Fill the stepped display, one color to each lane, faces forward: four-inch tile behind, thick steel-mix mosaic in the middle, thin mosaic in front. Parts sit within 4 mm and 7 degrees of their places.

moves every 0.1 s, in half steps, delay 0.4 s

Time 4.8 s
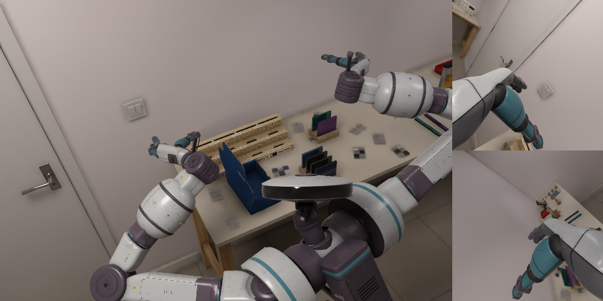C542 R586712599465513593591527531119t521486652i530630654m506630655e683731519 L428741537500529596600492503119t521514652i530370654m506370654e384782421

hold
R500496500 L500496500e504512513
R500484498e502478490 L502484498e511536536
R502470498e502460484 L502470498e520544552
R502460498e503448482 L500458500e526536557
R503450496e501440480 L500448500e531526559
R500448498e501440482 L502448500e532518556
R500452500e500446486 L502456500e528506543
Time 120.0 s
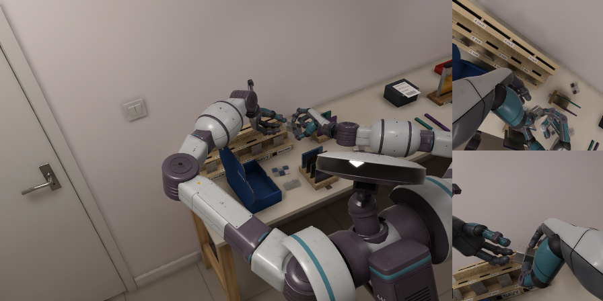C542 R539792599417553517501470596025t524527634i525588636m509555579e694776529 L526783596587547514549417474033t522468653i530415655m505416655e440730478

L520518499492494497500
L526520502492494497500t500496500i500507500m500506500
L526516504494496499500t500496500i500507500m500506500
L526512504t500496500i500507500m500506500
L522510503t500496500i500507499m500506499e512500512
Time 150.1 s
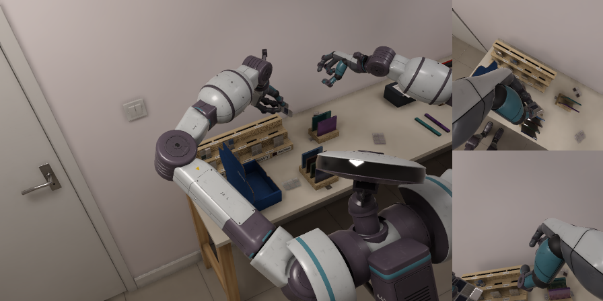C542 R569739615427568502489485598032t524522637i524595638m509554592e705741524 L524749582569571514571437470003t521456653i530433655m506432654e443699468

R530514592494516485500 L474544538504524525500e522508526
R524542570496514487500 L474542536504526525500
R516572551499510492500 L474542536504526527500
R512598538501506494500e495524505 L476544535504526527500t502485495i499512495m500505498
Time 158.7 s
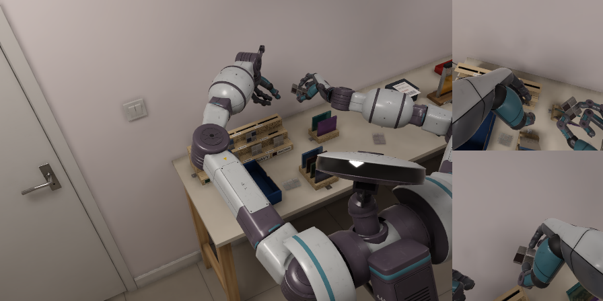C542 R547773635422551536527476593025t525527634i525588636m509556579e685760538 L521764617569572500564439453032t521468653i530416655m506416654e464716494

R470516469513500518500
R484510485
hold
hold
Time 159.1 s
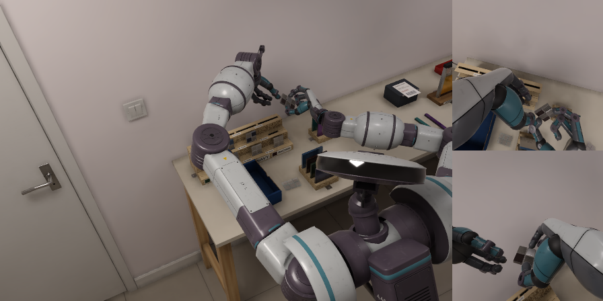C542 R534775621413528541532469589025t525527634i525588636m509556579e681777537 L521764617569572500564439453032t521468653i530416655m506416654e464716493

hold
hold
L502502500i500501500
L510510502498498500500t500497500i500505500m500504500
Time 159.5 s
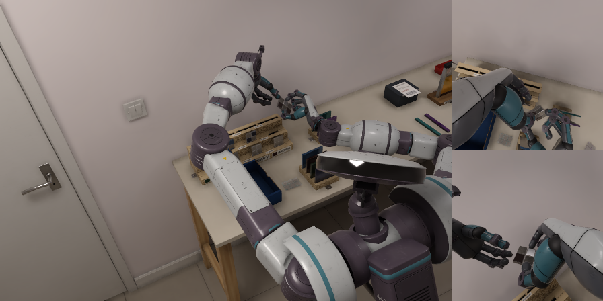C542 R532777618412521543534467588025t525527634i525588636m509556579e678784536 L521764617569572500564439453032t521468653i530416655m506416654e464716493

L517520505496498497500t500496500i500506500m500505500
L524524504496498497500t500496500i500506500
R500500500 L524524502t500496500i500506500m500505500
L520520501498498500500t500497500i500506500m500505500
L514516500t500497500i500506500m500505500
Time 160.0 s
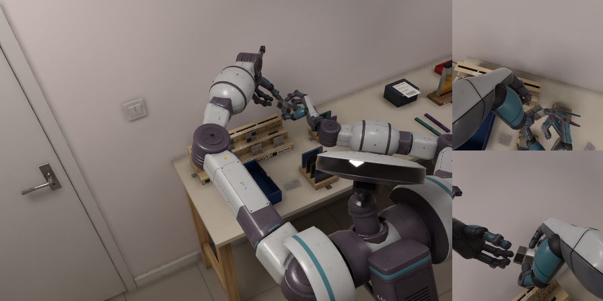C542 R531777618412521542534467588025t525527634i525588636m509556579e678784536 L523765617570572500564438454029t521467653i530418655m506417654e465716494

L510508500500500500500t500497500i500506499m500505500
L504504499t500496500i500506499m500505500
Lt500496500i500506500m500505500
Lt500496500i500499500m500505500
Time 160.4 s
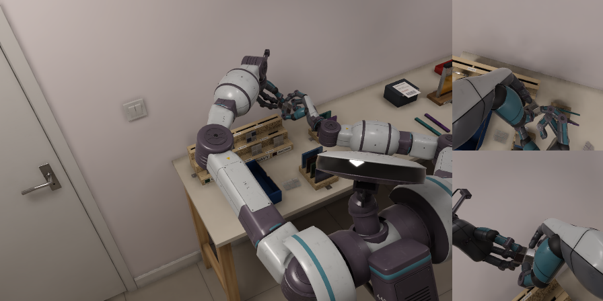C542 R531777618412521542534467588025t525527634i525588636m509556579e678784536 L527770618570571500564437456018t521463653i530426655m506424654e467719496

Lt500496500i500498500m500505500
Lt500501500m500505500
Lt500497499i500505499m500501499
Lt501490497i499509498m500503498
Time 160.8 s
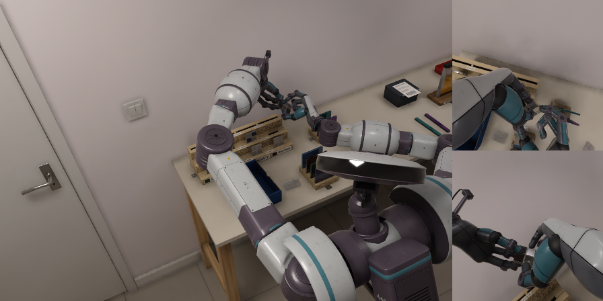C542 R531777618412521542534467588025t525527634i525588636m509556579e678784536 L528771618570571500564437456008t522459653i530432655m506430655e467719496

Rt500505499i501494498 Lt501483495i499513496m500503497
Rt500502499i500498499 Lm500505497
Rt500499500i500501500 Lt501484495i500511496
Lm501506498
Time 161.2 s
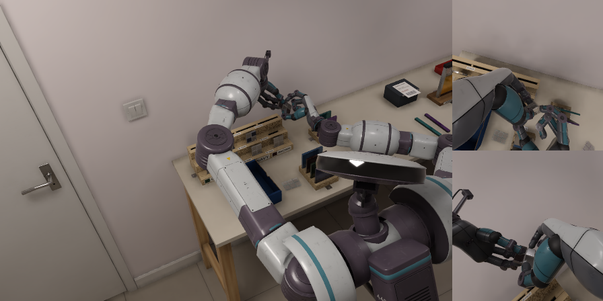C542 R532777618412521542534467588025t525527634i525588636m509556579e678784536 L528771618570571500564437456006t522458653i530432654m506432655e467719496

Rt500498500i500502500
Li499511496
Rt500497501i500504500
Rt500496504i499505503m500499504
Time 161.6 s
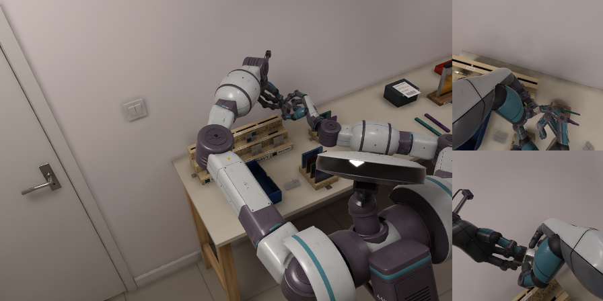C542 R531777618412521542534467588025t525526634i525589636m509556579e678784536 L528771618570571500564437456004t521456653i530433654m505432654e467719496

Rt499497503m500500507
Ri499502502m500500507
Rm500500508
Rm499500506
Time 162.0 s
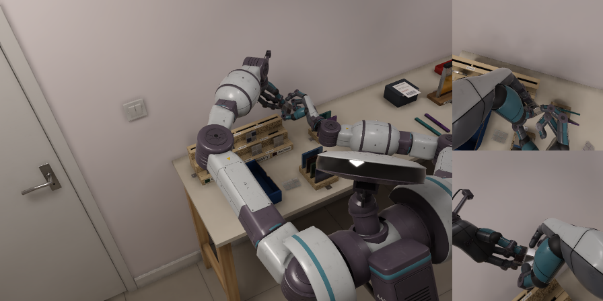C542 R531777618412521542534467588030t524524634i525592636m509556579e678784536 L528771617570571500564437456003t521456653i530433655m506432655e467719496

Rm499499506 L500498500
R507500497 L496494499
R515498494 L490488500
R530500490494500497500 L478476501501504504500
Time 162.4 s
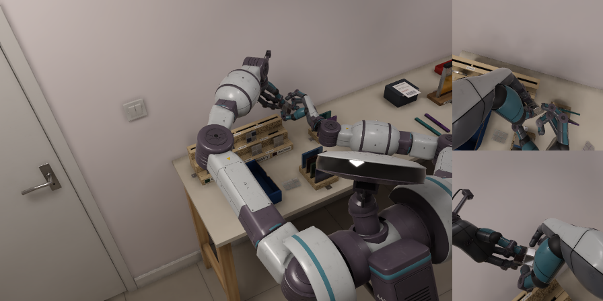C542 R531777618412521542534467588033t524521637i524595638m509555588e678784536 L528771617570571500564437456003t521456653i530433655m506432655e467719496

R545502485487500494500 L470466499502508510500
R560496477479502491500e558446481 L469468501503514517500e512472498
R572490469474502488500e566430476 L477480505505518523500
R577478461472502488500e572424469 L491504507504520527500
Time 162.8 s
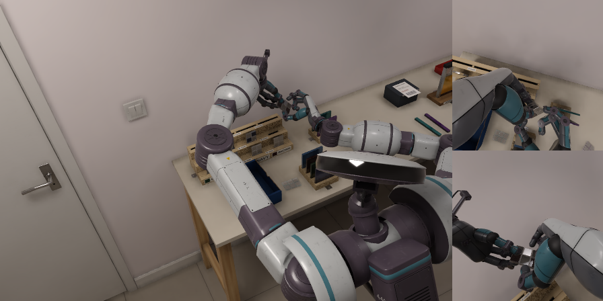C542 R534777617412522542534467588033t524521637i524595638m508554593e679784535 L527769618570571499564437455003t521456653i530433655m506432655e467719496

R580468454472502486500e571424462 L505524509506522527500
R580462452472502486500e567424458 L508536511506522527500
R579462449470502485500 L510536512506522527500
R577460449470500485500 L510534512506522527500
